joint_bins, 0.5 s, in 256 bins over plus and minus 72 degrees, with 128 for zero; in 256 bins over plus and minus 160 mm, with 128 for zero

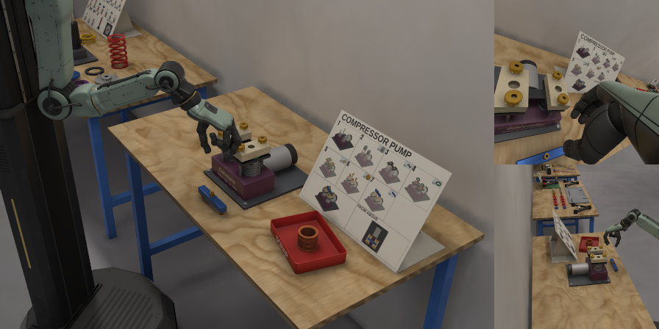R joints -10 -13 124 1 -75 -2, 471 89 198, 0 0 -100, 98 20 0, 42, tips 19 25 148, 30 86 150, 8 87 150, -13 48 80. Torso joints 829. Base. Camera 1029 -1315 1103, -27 80 -54, 95 31 -1

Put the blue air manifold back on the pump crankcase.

147 126 114 162 132 70 93 128 128 128 128 128 128 128 128 128 128 128 128 128 128 128 128
